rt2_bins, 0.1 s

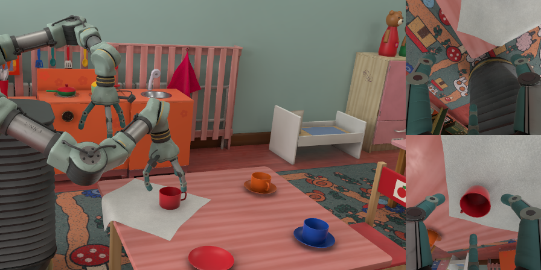R 616 -229 544, 24 0 -97, -33 94 -9, 114, tips 0 -66 147, 56 32 147, -56 32 147. L 452 -8 659, 0 0 -100, 0 -100 0, 142, tips 0 82 147, 71 -41 147, -71 -41 147. Camera 160 -1449 1128, 40 87 -31, 92 -39 8

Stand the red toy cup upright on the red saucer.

0 128 128 120 128 128 128 75 128 130 128 126 127 128 130 127 128 128 128 128 128 128 128 0 128 128 128 128 128 128 128 128 128
